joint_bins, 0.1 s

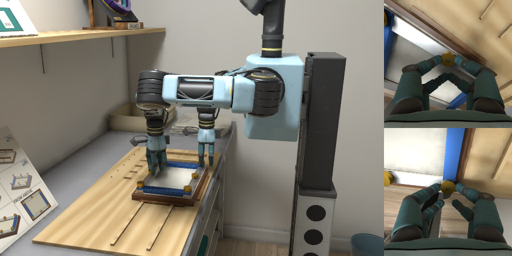R joints 66 49 -95 139 -118 87 -5, 271 -121 889, 0 0 -100, 12 -99 0, 24, tips 18 -20 131, 19 20 131, -19 15 131, -19 -15 131. L joints 93 9 -115 88 -85 66 20, 435 -15 885, 0 0 -100, 54 -84 0, 19, tips 19 17 130, 19 -17 130, -19 -5 126, -19 5 126. Torso joints 735. Base. Camera 56 1143 1403, 20 -94 -29, -98 -21 0

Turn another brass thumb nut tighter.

128 128 128 129 127 128 130 0 128 136 125 128 117 123 128 120 123 128 137 123 128 128 128 128 128 128 126 8 128 127 128 128 129 128 128 128 128 128 127 128 128 128 128 128
